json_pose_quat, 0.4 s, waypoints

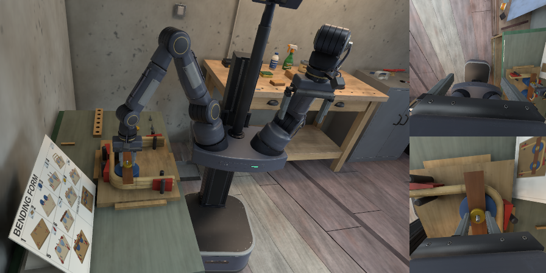R 230 -507 857, -1 0 -100, 17 -98 0, 35. L 446 21 1259, 0 0 -100, 0 -100 0, 110. Base. Camera 1125 -388 1601, -83 16 -54, 9 98 16
{"right": {"position": [0.230, -0.507, 0.857], "rotation": [0.001, -0.996, -0.087, 0.003], "gripper": 0.035}, "left": {"position": [0.446, 0.021, 1.259], "rotation": [0.001, -1.000, 0.000, 0.001], "gripper": 0.110}, "base": [0.000, 0.000, 0.000]}

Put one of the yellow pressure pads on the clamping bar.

{"right": {"position": [0.230, -0.508, 0.857], "gripper": 0.049}}
